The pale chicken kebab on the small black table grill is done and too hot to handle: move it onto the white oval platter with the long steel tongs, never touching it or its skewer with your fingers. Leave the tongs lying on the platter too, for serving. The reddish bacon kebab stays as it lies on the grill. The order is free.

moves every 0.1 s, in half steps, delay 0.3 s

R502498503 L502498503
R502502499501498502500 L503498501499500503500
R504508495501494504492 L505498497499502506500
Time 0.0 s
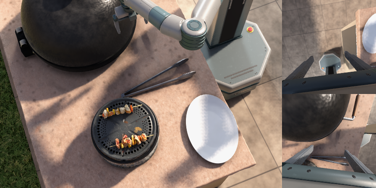C569 R470946505500600500593500537128e535868453 L664945446500600500407500463128e729866500

R506518484503484508500 L511498491495502511500
R513530472505476511492 L516498485494504516500
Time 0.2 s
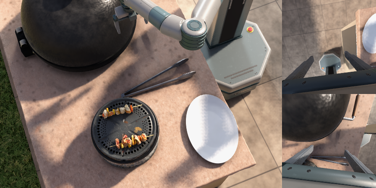C569 R470946505500600500593500537128e535868453 L664945446500600500407500463128e729866500

R515540461505468516500 L521498477494506523500
R517548453507464517493 L523498473492508527500
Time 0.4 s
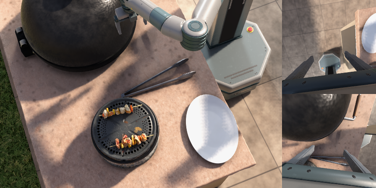C569 R470948503498600501592502540120e537869452 L664945445497600499407497464128e731867500

R516550449508460519500 L523498470491508530500
R516552449508460519493 L523496470491508530500
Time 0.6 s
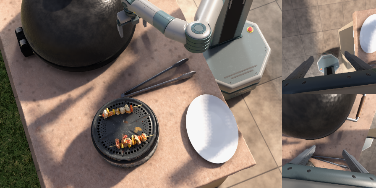C569 R471950501495600502589503546112e540870451 L665945443493600498407493465128e733867501

R516552449507460522500 L523496470491508530500
R516552449507460522492 L523494470491506530500
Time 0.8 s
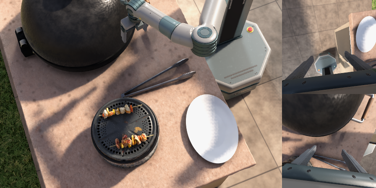C569 R472956495488599504580508559105e550875447 L668945440482598495407481469128e740873504

R516552449506460520500 L522496471491506530500
R518552447508460519493 L523494470491506530500
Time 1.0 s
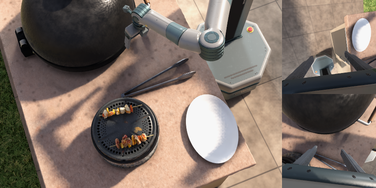C569 R473959491483598504574510566098e553877445 L669945437475597494408474471128e743875504

R517552446508460519500 L525494472491508530500
R517552446508460519493 L523494470491508530500
